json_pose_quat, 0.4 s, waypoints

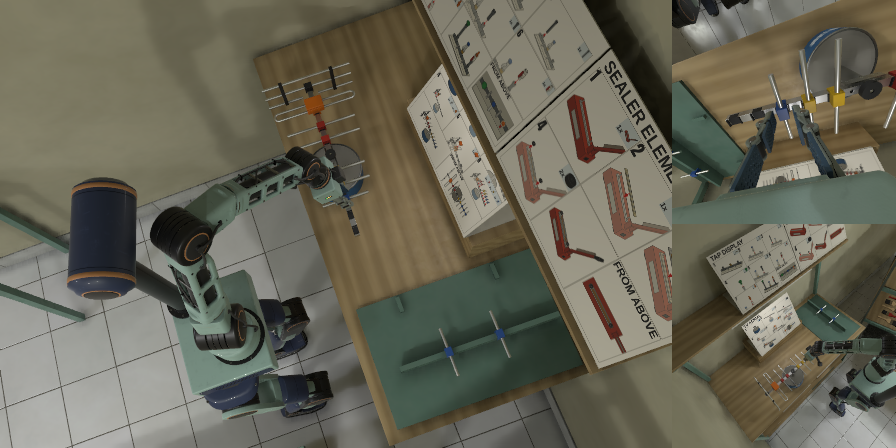R 419 250 196, 26 -1 -97, 4 100 0, 31. Base. Camera 370 -372 1782, 0 33 -94, 94 -32 -11
{"arm": {"position": [0.419, 0.250, 0.196], "rotation": [0.132, 0.018, 0.991, -0.002], "gripper": 0.031}, "base": [0.000, 0.000, 0.000]}

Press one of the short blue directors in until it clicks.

{"arm": {"position": [0.417, 0.250, 0.197]}}
